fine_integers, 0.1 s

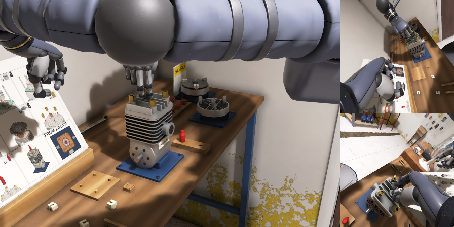R 469 -27 1017, -1 -1 -100, -5 100 -1, 9, tips 14 34 125, 24 59 125, 7 58 125, -10 41 57, -22 41 51. L 599 210 1093, 0 0 -100, -2 100 0, 12, tips 17 -28 106, 17 -67 108, 7 -43 74, -10 -40 66, -22 -39 59. Base. Camera 176 841 1380, 24 -88 -42, -97 -25 -1
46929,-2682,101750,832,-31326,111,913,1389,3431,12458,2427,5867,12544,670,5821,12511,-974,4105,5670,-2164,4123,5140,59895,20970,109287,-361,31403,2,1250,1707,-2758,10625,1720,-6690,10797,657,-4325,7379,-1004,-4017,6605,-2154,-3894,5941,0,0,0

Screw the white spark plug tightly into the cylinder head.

46912,-2590,101749,-3814,-31169,28,0,1814,5035,11955,2253,5187,12305,631,5152,12233,-1058,4175,5625,-2148,4178,5107,59902,21084,109294,-366,31400,-8,1273,1721,-2771,10608,1744,-6741,10737,657,-4329,7393,-1007,-4025,6615,-2133,-3890,5943,5,2,0
